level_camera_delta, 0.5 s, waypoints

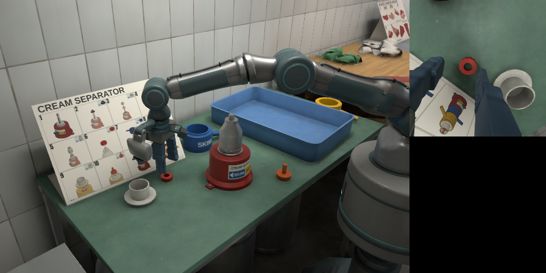R -132 582 871, 1 100 0, -43 0 -90, 58. Base. Camera 637, 0 47 88, 100 0 0

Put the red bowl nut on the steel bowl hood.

R501543502501499501500 B500500500
